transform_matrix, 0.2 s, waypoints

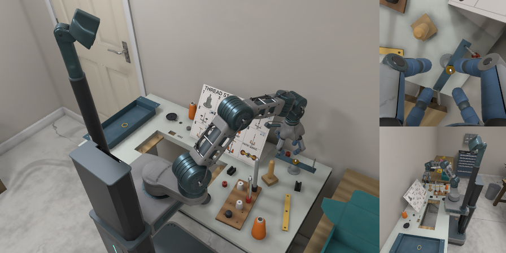R 540 -328 189, 10 0 -99, 97 -23 10, 55, tips 0 -38 158, 37 0 157, 0 36 157, -37 0 157. Base. Camera -483 -707 1206, 56 52 -65, 64 -76 -7
matrix: 0.229 0.968 0.102 0.540 0.973 -0.230 0.002 -0.328 0.026 0.099 -0.995 0.189; gripper: 0.055; thumb: 0.000 -0.038 0.158; index: 0.037 0.000 0.157; middle: 0.000 0.036 0.157; ring: -0.037 0.000 0.157
base: 0.000 0.000 0.000

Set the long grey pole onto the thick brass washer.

matrix: 0.216 0.957 0.196 0.509 0.976 -0.204 -0.078 -0.316 -0.034 0.208 -0.978 0.222; gripper: 0.054; thumb: 0.000 -0.037 0.157
